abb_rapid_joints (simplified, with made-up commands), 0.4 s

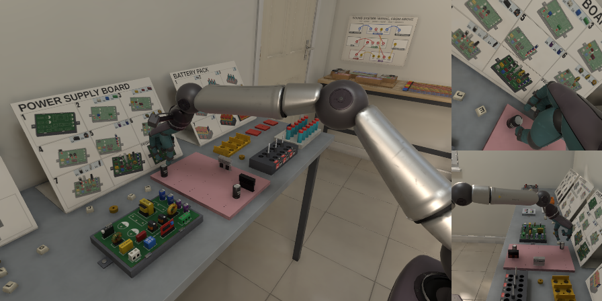R joints 8 56 36 45 -40 49 18, 798 86 853, 1 0 -100, 100 6 1, 18, tips 15 24 124, 15 70 125, 6 43 74, -10 40 66, -21 39 60. Torso joints 482. Base. Camera 182 515 1251, 58 -68 -45, -76 -65 2
MoveAbsJ [7.9,56.4,36.1,45.4,-40.2,48.7,18.1], v10, fine, tool0;
g_MoveTo 18.2;
Set_thumb [14.9,23.5,124.3];
Set_index [15.1,70.2,125.4];
Set_middle [5.9,43.2,73.8];
Set_ring [-10.0,40.0,65.9];
Set_little [-21.1,39.2,59.9];
Set_torso [482.5];
Set_base [0.0,0.0,0.0];

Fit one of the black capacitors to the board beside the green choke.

MoveAbsJ [7.9,57.3,35.0,47.5,-40.7,45.7,19.3], v60, fine, tool0;
g_MoveTo 18.1;
Set_thumb [15.0,23.6,124.3];
Set_index [15.0,69.7,125.4];
Set_middle [5.7,43.5,73.6];
Set_ring [-10.0,40.2,65.3];
Set_little [-21.6,39.2,59.8];
Set_base [0.1,0.1,0.0];
